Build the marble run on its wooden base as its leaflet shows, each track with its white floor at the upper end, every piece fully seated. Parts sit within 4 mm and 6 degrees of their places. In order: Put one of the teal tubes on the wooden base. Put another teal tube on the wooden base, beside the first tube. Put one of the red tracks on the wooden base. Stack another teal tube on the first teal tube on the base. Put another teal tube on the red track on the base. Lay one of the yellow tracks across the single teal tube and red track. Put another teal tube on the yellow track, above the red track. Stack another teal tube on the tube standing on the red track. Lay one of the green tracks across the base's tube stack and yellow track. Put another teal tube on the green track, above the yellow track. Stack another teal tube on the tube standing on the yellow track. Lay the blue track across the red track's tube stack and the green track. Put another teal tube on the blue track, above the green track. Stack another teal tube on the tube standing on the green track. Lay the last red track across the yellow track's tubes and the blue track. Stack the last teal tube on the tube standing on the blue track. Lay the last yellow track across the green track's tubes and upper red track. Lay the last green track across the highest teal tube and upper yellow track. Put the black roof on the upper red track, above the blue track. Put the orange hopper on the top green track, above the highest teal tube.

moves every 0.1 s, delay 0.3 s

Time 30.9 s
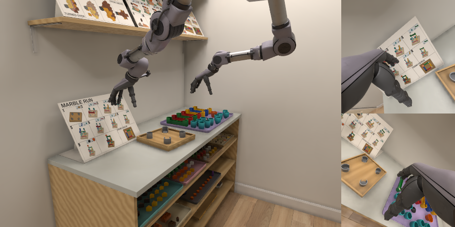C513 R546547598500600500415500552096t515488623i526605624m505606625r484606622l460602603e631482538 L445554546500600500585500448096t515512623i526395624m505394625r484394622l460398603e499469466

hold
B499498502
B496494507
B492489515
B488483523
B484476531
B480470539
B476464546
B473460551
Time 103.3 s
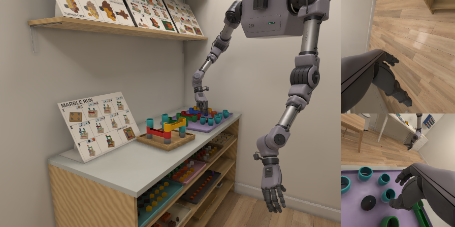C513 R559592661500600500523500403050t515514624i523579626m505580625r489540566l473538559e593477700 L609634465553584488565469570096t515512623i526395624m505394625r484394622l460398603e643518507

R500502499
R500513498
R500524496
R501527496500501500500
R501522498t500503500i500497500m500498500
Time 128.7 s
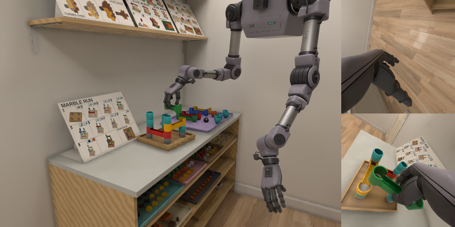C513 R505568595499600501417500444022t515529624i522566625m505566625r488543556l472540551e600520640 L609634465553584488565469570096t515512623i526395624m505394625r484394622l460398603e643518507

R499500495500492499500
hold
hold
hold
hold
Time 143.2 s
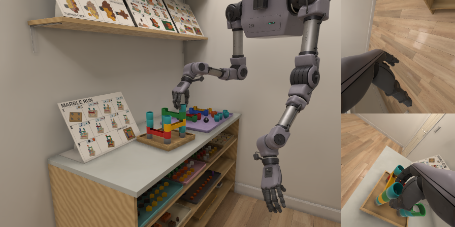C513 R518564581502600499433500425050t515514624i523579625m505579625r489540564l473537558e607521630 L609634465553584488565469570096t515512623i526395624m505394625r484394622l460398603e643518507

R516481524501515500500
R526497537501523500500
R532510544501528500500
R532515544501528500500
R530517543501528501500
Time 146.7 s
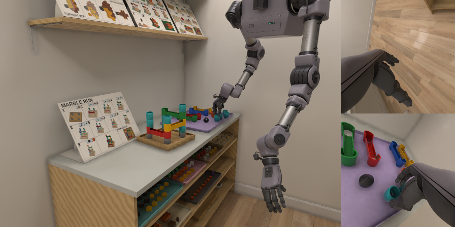C513 R587600679500600501477499597051t515514624i523579625m505580625r489540566l473538559e646491669 L609634464553584488565469570096t515512623i526395624m505394625r484394622l460398603e643518507

Rt500504500i500495500m500495500
Rt500504500i500495500m500495500
Rt500503500i500495500m500495500
Rt500499500i500500499m500495500
Rm500495500
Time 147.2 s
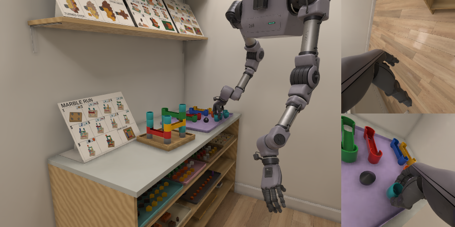C513 R587604679500600501477499597036t515520624i523572626m505571625r489540566l473538559e644494667 L609634465553584488565469570096t515512623i526395624m505394625r484394622l460398603e643518507

R500499500t501506499i500496499m500498499
R500493500t501515497i499492499m500497498r500500498l500500498
R500485500t501514498r500500497
R500474501t501514498m500495498l500500497
R500466500t502514497i499492498m500494498r500500497
R496458494500496500500t502514497r500500497l500500498
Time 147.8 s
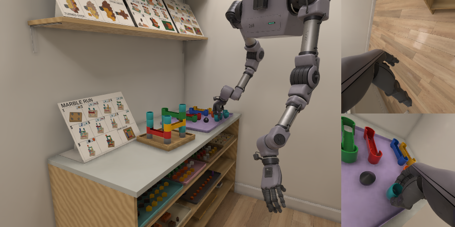C513 R587603679500600501477499597034t515520624i523570625m505568625r489540565l473538559e644494667 L609634464553584488565469570096t515512623i526395624m505394625r484394622l460398603e643518507

R489455486500492500500t502516497i499490498m500493498l500500498
R480463473500485500500t502518496i499489498m500492497r500500497l500500498
R472474462500479500500t502520495m500491497l500501498
R468482456500475500500r500501497l500501498
R467482455499474501500i499489497m500492497l500501498
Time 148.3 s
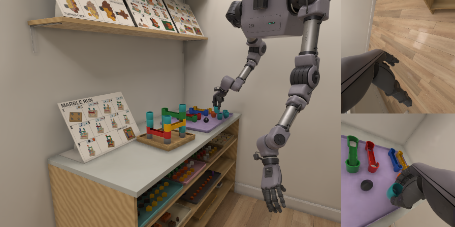C513 R585585677500600501472500596033t514522624i523570625m505568625r489540561l473538555e650483673 L609634465553584488565469570096t515512623i526395624m505394625r484394622l460398603e643518507

R468483457499474501500r500501498l500501498
R468482457500474500500
R468483456500475500500
R467482455499475500500r500502499l500501499
R468483456499475500500
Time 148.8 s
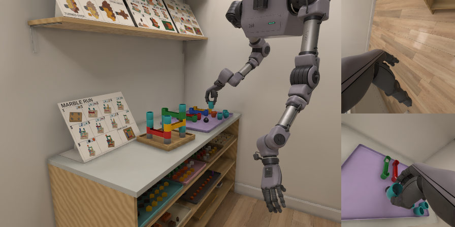C513 R570574656500600500436500577032t514522624i523570625m505568625r488541557l473539552e653488665 L609634465553584488565469570096t515512623i526395624m505394625r484394622l460398603e643518507

R469483458500475500500
R468482456500474501500
R468482457499475500500
R469483457499475500500
R468483457499475500500
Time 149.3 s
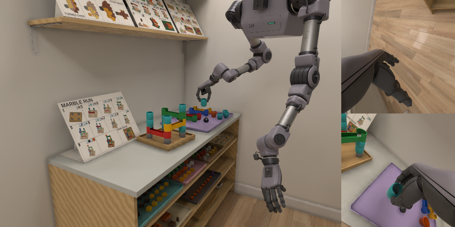C513 R554565634501600501409500542032t514522624i523570625m505568625r488543555l472540551e651498651 L609634465553584488565469570096t515512623i526395624m505394625r484394622l460398603e643518507

R469483457500475500500
R468482457500475500500
R468481456500474500500
R468482456499475500500
R468483456499475500500
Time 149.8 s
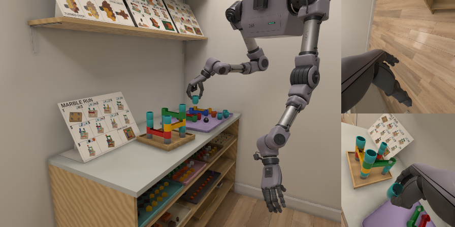C513 R538556612500600501400500499032t514522624i523570625m505568625r488543555l472540551e639510636 L609634464553584488565469570096t515512623i526395624m505394625r484394622l460398603e643518507

R469486457500475500500
R468490457500474500500
R468496456500474500500
R467503455499474500500
R467509455499474499500
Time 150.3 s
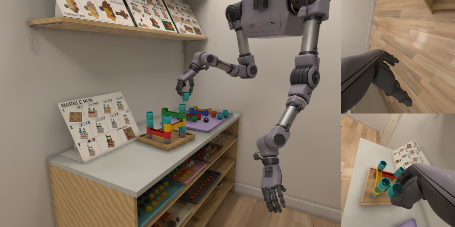C513 R521548589500600501411500455032t514522624i523570625m505568625r488543555l472540551e617519623 L609634465553584488565469570096t515512623i526395624m505394625r484394622l460398603e643518507

R467513456500474499500
R469514458500476500500
R473514463499479501500
R479511471499483501500
R487508482499489500500
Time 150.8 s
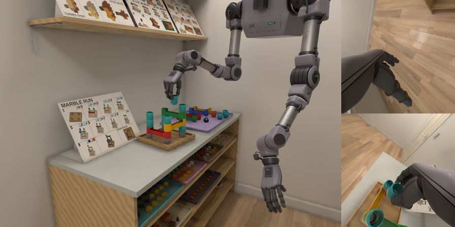C513 R503550565501600501444501417032t514522624i523570625m505568625r488543555l472540550e585520610 L608634465553584488565469570096t515512623i526395624m505394625r484394622l460398603e643518507

R493505490500495500500
R498503496500498500500t504519496i499488497m500493498
hold
hold
hold
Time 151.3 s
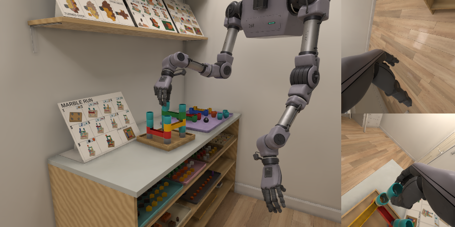C513 R495554554500600501463501407032t514522624i523570625m505568625r488543555l472540550e575517605 L608634465553584488565469570096t515512623i526395624m505394625r484394622l460398603e643518507

hold
Rt501520495
hold
hold
R503508505497500496500
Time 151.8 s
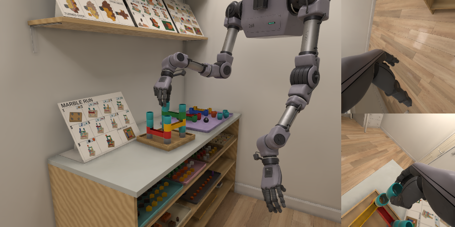C513 R495555553500600500463500407032t516522624i523570625m505567625r488543555l472540550e575516605 L609634465553584488565469570096t515512623i526395624m505394625r484394622l460398603e643518507

R505516510495500493500
R504517510
R501513504
R501510499500500499500
R500509499
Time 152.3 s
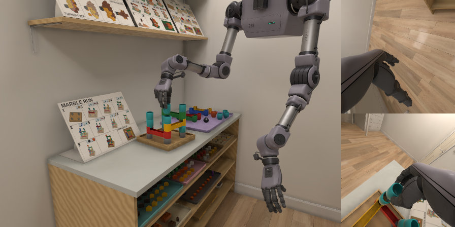C513 R496559556506600497463499407032t514522624i522570625m505568625r488543555l472540550e575517609 L609634465553584488565469570096t515512623i526395624m505394625r484394622l460398603e643518507

R500507500
R500505500
hold
R500501500
hold
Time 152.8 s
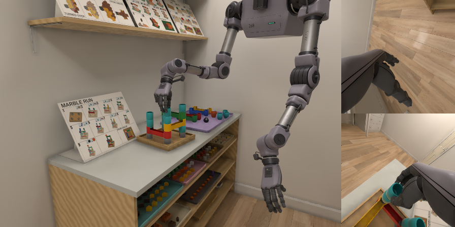C513 R497563556507600496463499407032t514522624i522570625m505568625r488543555l472540550e574517610 L609634465553584488565469570096t515512623i526395624m505394625r484394622l460398603e643518507

hold
R500501500t501510498i500494499m500496499
R500502500t500501500i500499500m500499500
Rt500499500i500501500m500501500
hold
Rt500500499i500501500m500502500
R500501500t500499500i500501500
Rt500496500i501505500m500505500
Rt501492500i501508500m500510500r500498505l500499504
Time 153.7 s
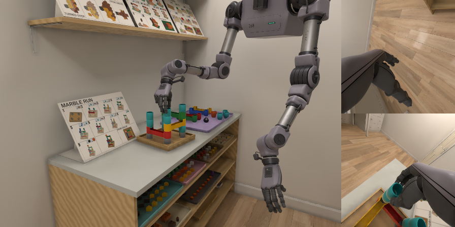C513 R497564556507600496463499407036t514519624i523571625m505569625r488543555l472540550e574517610 L609634465553584488565469570096t515512623i526395624m505394625r484394622l460398603e643518507

Rt501495500r500499505l501498506
Rt501498500m500505500r500499505l501498506
R500499500r500499505l500499504
R500493500r500499505l500500503
R500485501t500503500i500498500m500498500r500499504l500500503
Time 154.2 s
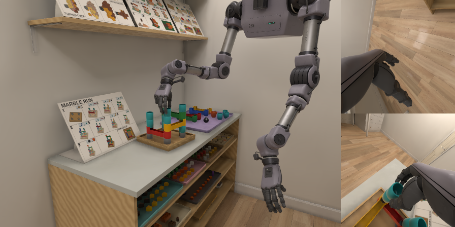C513 R497564556507600496463499407051t515513624i523579625m505579625r488542560l473538555e574517610 L609634465553584488565469570096t515512623i526395624m505394625r484394622l460398603e643518507

R500476506t500506500i500495500m500495500
R501472515m500495500r500499501
R502483532500500501500t500502500i500499500m500499500
R504497548501500502500t500508499i500496499m500496499r500500499l500500498
R506509558502500503500t500501500i500499500m500499500r500500501l500500499
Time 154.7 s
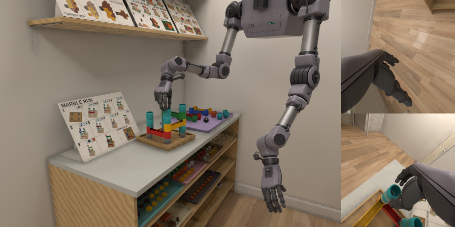C513 R497557557507600496463499407044t515517624i523576625m505576625r489541565l473538560e574518613 L609634464553584488565469570096t515512623i526395624m505394625r484394622l460398603e643518507

R507512559502500503500t500505499i500496499m500496499r500500499
R508514558502500503500t500497500i500501500m500501500r500500501l500500501
R508514556501500503500
R510515556t500497501
R511515557
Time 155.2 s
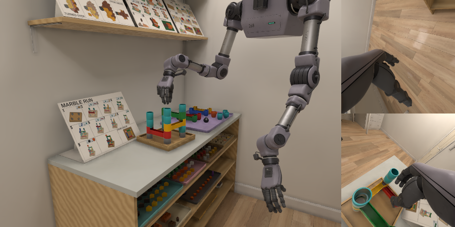C513 R499557580502600498463499407036t515522624i523573625m505573625r489540566l473538559e577519635 L609634465553584488565469570096t515512623i526395624m505394625r484394622l460398603e643518507

R512514557
R512514555
R514515556
R515515555
R517515554
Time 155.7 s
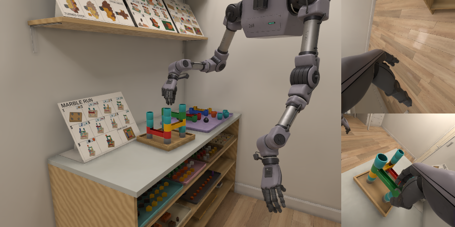C513 R504564608500600499463499407040t515520624i523574625m505574625r489540566l473538560e581507670 L609634465553584488565469570096t515512623i526395624m505394625r484394622l460398603e643518507

R518515554
R519515554
R520514554
R522515554
R523515553
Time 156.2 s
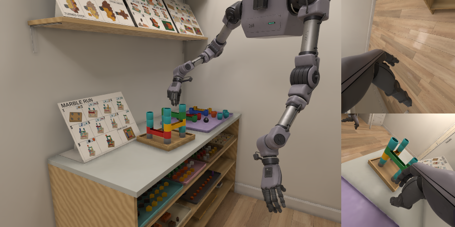C513 R513572639500600499463499407039t515520624i523574625m505574625r489540566l473538560e580479697 L609634465553584488565469570096t515512623i526395624m505394625r484394622l460398603e643518507

R524515552501500499500
R524514551
R526514551500499499500
R527513551
R528513548
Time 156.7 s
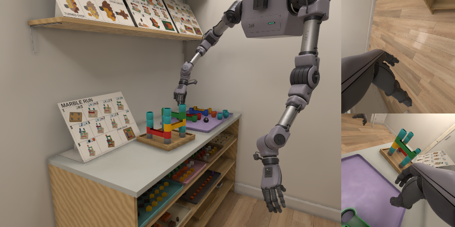C513 R523579664499600500463500407039t515520624i523574625m505574625r489540566l473538560e575465702 L609634465553584488565469570096t515512623i526395624m505394625r484394622l460398603e643518507

R528514547
R524512539
R518508528
R509504514
hold
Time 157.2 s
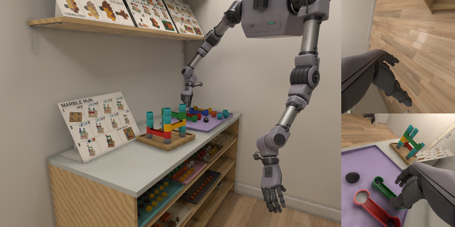C513 R537586689500600500464500407039t515520624i523574625m505574625r489540566l473538560e579468702 L609634465553584488565469570096t515512623i526395624m505394625r484394622l460398603e643518507

R500500500
R500500500
B499499499
B498492489
B495480471
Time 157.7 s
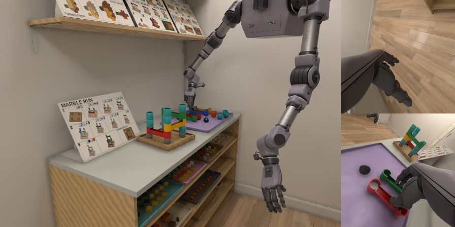C513 R541588697500600500464500407039t515520624i523574625m505574625r489540566l473538560e581471702 L609634464553584488565469570096t515512623i526395624m505394625r484394622l460398603e643518507

B492468454
B490461445
B491464449
B493474463
B497488483
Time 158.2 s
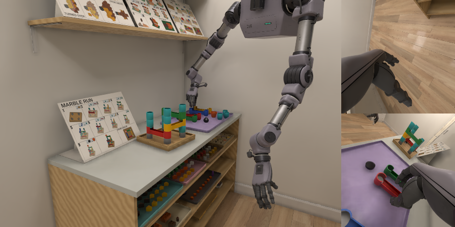C513 R550588713500600500456500410039t515520624i523574625m505574625r489540566l473538560e592471718 L596634476551584484571469564096t515512623i526395624m505394625r484394622l460398603e632518517

hold
hold
hold
hold
hold
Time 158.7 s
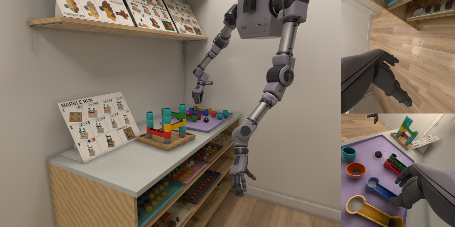C513 R559588730500600500448500415039t515520624i523574625m505574625r489540566l473538560e599471727 L584634489550584479576469557096t515512623i526395624m505394625r484394622l460398603e625518525

hold
R500506498
R499511498
R500510497
hold
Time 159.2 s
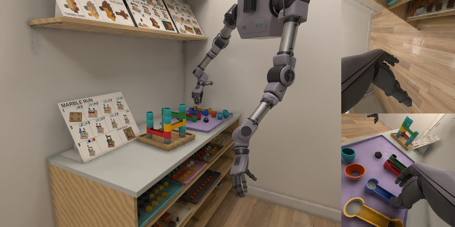C513 R559588729500600500448500415039t515520624i523574625m505574625r489540566l473538560e599471727 L584634488550584479576469557096t515512623i526395624m505394625r484394622l460398603e625518524

hold
hold
hold
hold
hold
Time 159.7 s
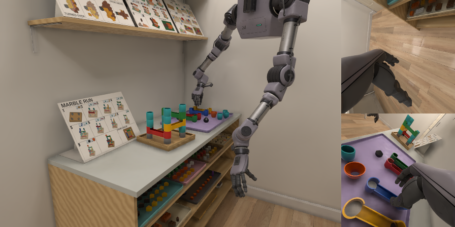C513 R559592728500600500448500415039t515520624i523574625m505574625r489540566l473538560e600475725 L584634489550584479576469557096t515512623i526395624m505394625r484394622l460398603e625518524

R499516499
R498532497501500500500
R499537495
R500531497t500502500m500499500
R500519500t500506500i500496500m500496500
R500512500500500500500
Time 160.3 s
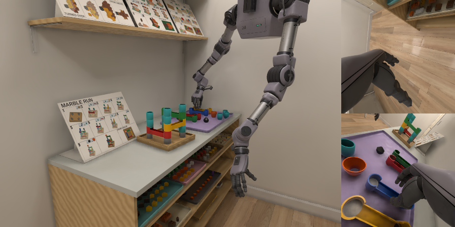C513 R559601727500600500448500415039t515520624i523574625m505574625r489540566l473538560e599487717 L584634488550584479576469557096t515512623i526395624m505394625r484394622l460398603e625518524

Rt500505500m500496500
R500502500t500504500i500496500m500496500
Rt500504500m500496501
Rt500504500i500497500m500496500
Rt500499500i500497500m500501500
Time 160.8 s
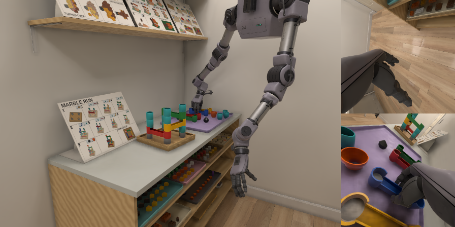C513 R558607727500600500448500415029t515526624i523570625m505569625r489540566l473538560e594493711 L584634489550584479576469557096t515512623i526395624m505394625r484394622l460398603e625518524

Rt500499500i500496501m500501500
R500499500t500502499i500501500m500499499
R500493501t501511497i500498499m500495498r500500499l500500499
R500486501t501518495i500495498m500491497r500500497l500500497
R500474501t502521494i499491498m500490497
R499465500t501519494i499490497m500490497r500500497
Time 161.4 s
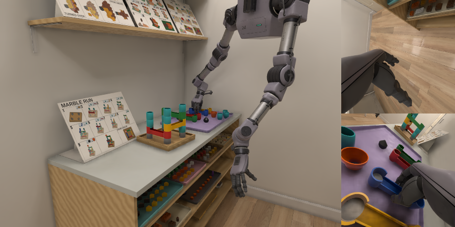C513 R558607727500600500448500415026t515526625i522566626m505568625r489540566l473538560e594493712 L584634489550584479576469557096t515512623i526395624m505394625r484394622l460398603e625518524

R493458494500501500500r500500497l500500498
R484459484l500500498
R474472472499503500500m500490496r500500497l500500498
R466486463499506500500t502518494r500500497l500500498
R462494459499509500500
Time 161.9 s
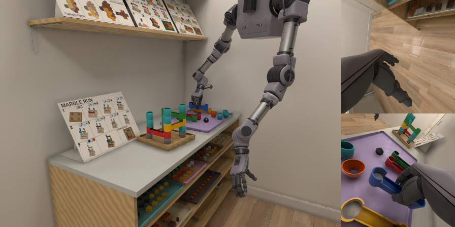C513 R558593727500600501448501415022t515530624i522567625m505567625r489540562l473538556e600476724 L585634489550584479576469557096t515512623i526395624m505394625r484394622l460398603e625518524

R461495459500511500500r500501497l500501498
R464496465500512501500
R470497470500512501500
R474497473500512501500r500501499l500501498
R473497472500513501500
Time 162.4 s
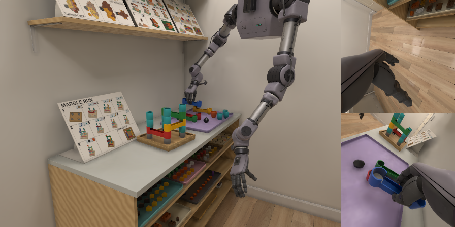C513 R541585710501600501438501421022t515530624i522566625m505566625r488540558l473538553e596467728 L584634489550584479576469557096t515512623i526395624m505394625r484394622l460398603e625518524

R473497472500514501500
R474497473500516501500
R473497473500518501500
R473498473501519501500
R474499474501519500500
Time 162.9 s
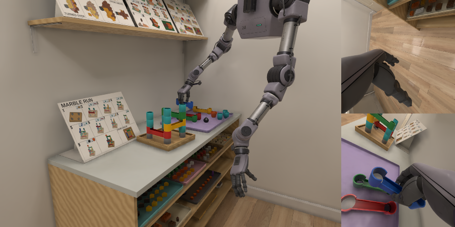C513 R527583695501600500423501437022t515530624i522566625m505566625r488542556l472540551e604480722 L584634489550584479576469557096t515512623i526395624m505394625r484394622l460398603e625518524

R476499475501519500500
R478499477501519500500
R481499481501516500500
R485499484500513500500
R491499491500508500500
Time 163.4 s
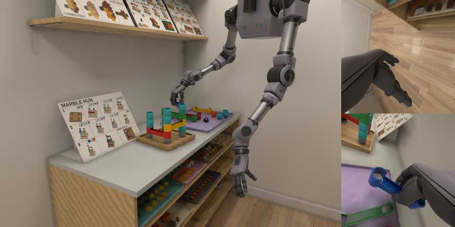C513 R512581680500600500405500467022t515530624i522566625m505566625r488542556l472540551e608502702 L584634489550584479576469557096t515512623i526395624m505394625r484394622l460398603e625518524

R496500496
hold
hold
hold
B499504500
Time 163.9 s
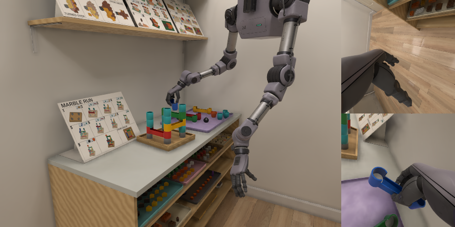C513 R507580674500600500401500483022t515530624i522566625m505566625r488542556l472540551e606508695 L584634488550584479576469557096t515512623i526395624m505394625r484394622l460398603e625518524

B495514501
B490529501
Rt503518495r500501500l500501500 B485544501
B482553501
B480557501
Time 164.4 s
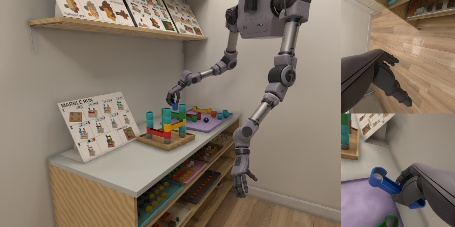C513 R508580672500600500402500483022t515530624i522566625m505566625r488542556l472540551e608508693 L586634487550584479576469557096t515512623i526395624m505394625r484394622l460398603e627518523

B480555501
B483547501
B487535501
B493521501
hold
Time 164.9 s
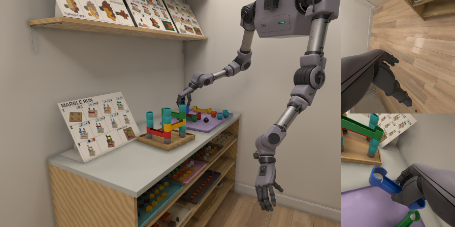C513 R527581649500600500402500482022t516529624i522566625m505566625r488543556l472540551e625508672 L606634463550584479576469558096t515512623i526395624m505394625r484394622l460398603e644518502

hold
hold
hold
hold
hold
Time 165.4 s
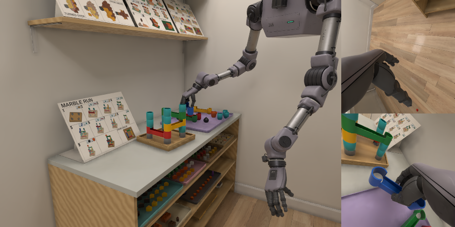C513 R531580643500600500402500482022t516529624i522566625m505566625r488543556l472540551e631508664 L610634458550584480576469558096t515512623i526395624m505394625r484394622l460398603e651518494

hold
hold
R496496496500502500500
R491492491500505500500
R483486483500508500500
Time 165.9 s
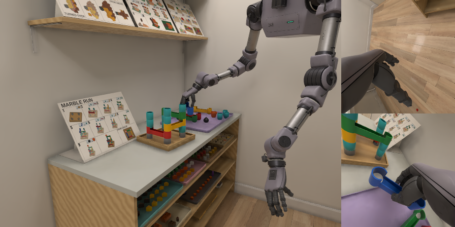C513 R531581643500600500402500482022t516529624i522566625m505566625r488543556l472540551e631508664 L610634458550584479575469558096t515512623i526395624m505394625r484394622l460398603e651518494

R477481476500510500500
R471475469500513500500
R467472465500516500500
R464470463500518500500
R464471463500517500500t501518494m500491497
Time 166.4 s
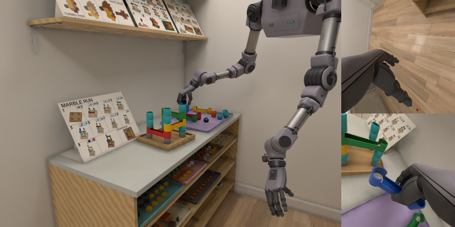C513 R524574636500600500400500494022t516529624i522566625m505566625r488543556l472540551e628512657 L610634458550584479575469558096t515512623i526395624m505394625r484394622l460398603e651518494

R463475462501518500500
R463481460501518500500
R462489459500518500500
R461494460500519500500
R461496460501519500500
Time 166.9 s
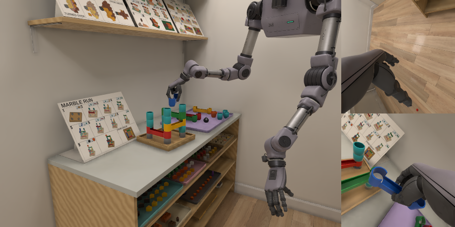C513 R504560615500600500404500528022t515530624i522566625m505566625r488543556l472540551e607519624 L610634458550584479576469558096t515512623i526395624m505394625r484394622l460398603e651518494

R462496460501518500500
R468497465501515500500
R475498473500512501500
R484499483500508501500
R491499490500505501500
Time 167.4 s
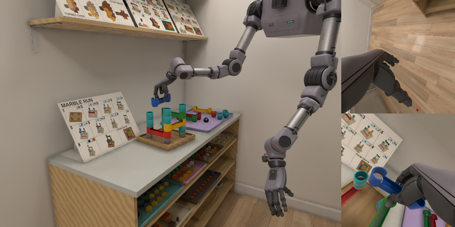C513 R486558597501600500416501555022t515530624i522566625m505566625r488543556l472540551e589512603 L610634458550584479576469558096t515512623i526395624m505394625r484394622l460398603e651518494

R496500497500502500500
R499500499
hold
hold
hold
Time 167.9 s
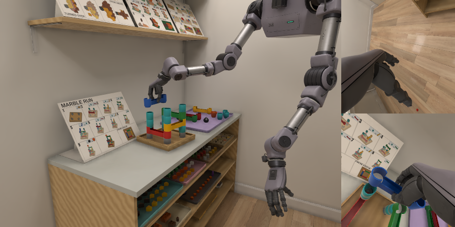C513 R480557590500600500423500564022t515530624i522566625m505566625r488543556l472540551e579504594 L610634458550584479575469558096t515512623i526395624m505394625r484394622l460398603e651518494

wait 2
R506509498498499502500
R510518496497498504500
R510520496
R504513497
R499509499
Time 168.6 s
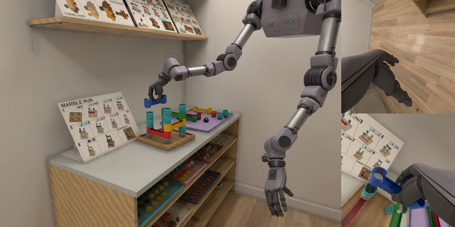C513 R481559590498600498422500563022t515530624i522566625m505566625r488543556l472540551e580505595 L610634458550584479576469558096t515512623i526395624m505394625r484394622l460398603e651518494

R499509500
R500507501
R500505500
hold
R500501500
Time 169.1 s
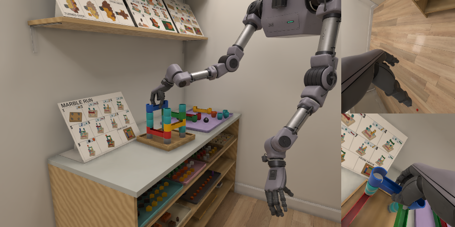C513 R483566589497600497422499562022t515530624i522566625m505566625r488543556l472540551e583507595 L610634458550584479575469558096t515512623i526395624m505394625r484394622l460398603e651518494

hold
hold
R500501500t500509498i500495499m500495499
R500502500t501500500i500499500m500499500
Rt500499500i500501500m500501500
Ri500501500
